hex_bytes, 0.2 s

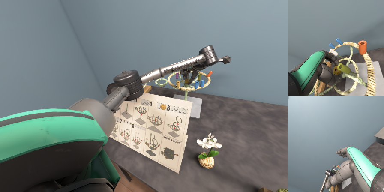R 431 -14 0, -58 -4 81, 81 5 58, 96, tips 15 -12 123, 21 106 124, 4 106 125, -13 107 122, -28 104 102. L 216 317 558, -15 97 19, 3 19 -98, 36, tips 15 -21 124, 24 -73 125, 7 -72 125, -10 -40 64, -22 -39 57. Base. Head 48 28. Camera 520, -9 57 81, 99 15 0

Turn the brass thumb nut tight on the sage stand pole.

8008008008008008000008008008008008008008008008008008008008008008007FC80580177B7625359F980080080080080080080080080080180580C7FD80180E800800800800800
